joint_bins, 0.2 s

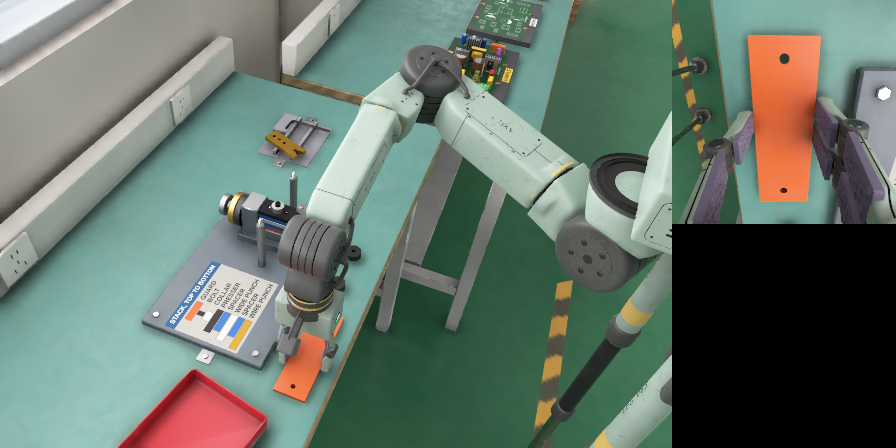R joints 24 103 -92 120 -80 82 -1, 566 247 20, 0 0 -100, 99 10 0, 51. Torso joints 615. Base. Camera 344 685 806, 28 -64 -71, -89 -46 6

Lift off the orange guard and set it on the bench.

128 128 127 127 128 128 128 145 128 128 128 128
